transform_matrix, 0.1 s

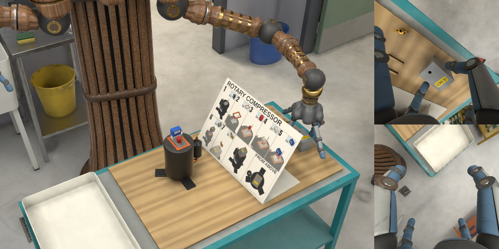R 532 -512 444, 25 13 -96, 37 -93 -3, 195, tips 0 -110 179, 109 0 179, 0 109 179, -109 0 179. L 596 654 65, 0 0 -100, -11 99 0, 65, tips 0 43 179, 146 0 158, 0 -42 179, -144 0 160. Base. Camera 1860 -166 1359, -73 19 -65, 26 97 -1
right matrix: 0.896 0.368 0.249 0.532 0.347 -0.929 0.126 -0.512 0.278 -0.027 -0.960 0.444; gripper: 0.195; thumb: 0.000 -0.110 0.179; index: 0.109 0.000 0.179; middle: 0.000 0.109 0.179; ring: -0.109 0.000 0.179
left matrix: -0.994 -0.107 -0.001 0.596 -0.107 0.994 -0.001 0.654 0.001 -0.001 -1.000 0.065; gripper: 0.065; thumb: 0.000 0.043 0.179; index: 0.146 0.000 0.158; middle: 0.000 -0.042 0.179; ring: -0.144 0.000 0.160
base: 0.000 0.000 0.000

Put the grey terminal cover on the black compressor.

right matrix: 0.896 0.368 0.250 0.532 0.347 -0.929 0.126 -0.512 0.279 -0.027 -0.960 0.444
left matrix: -0.994 -0.108 -0.001 0.596 -0.108 0.994 0.000 0.654 0.001 0.000 -1.000 0.066; gripper: 0.059; thumb: 0.000 0.038 0.179; index: 0.147 0.000 0.157; middle: 0.000 -0.037 0.179; ring: -0.146 0.000 0.157
